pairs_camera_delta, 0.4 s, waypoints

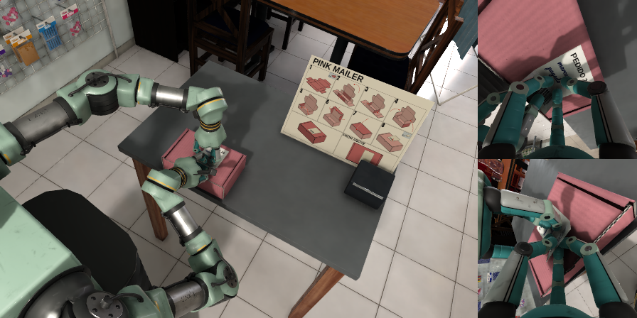R -115 17 1061, 35 -22 91, -34 88 34, 2, tips 0 -9 146, 7 6 147, -7 6 147. L -92 -9 1090, -6 60 80, 48 -68 55, 15, tips 0 15 146, 14 -8 146, -13 -7 146. Base. Camera 1753, 7 -60 -80

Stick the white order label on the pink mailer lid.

R: position x=+1 y=+0 z=+1 rotation rx=-0.1 ry=+0.0 rz=+0.0 grip=+17 thumb thumb_x=+0 thumb_y=-7 thumb_z=+0 index index_x=+9 index_y=+3 index_z=-1 middle middle_x=-9 middle_y=+3 middle_z=+0 | L: position x=-1 y=+6 z=+8 rotation rx=-0.3 ry=-0.3 rz=+0.3 grip=-11 thumb thumb_x=+0 thumb_y=-4 thumb_z=-1 index index_x=-5 index_y=+3 index_z=-2 middle middle_x=+5 middle_y=+2 middle_z=-2 | base forward=+0 left=+0 turn_left=+0.0
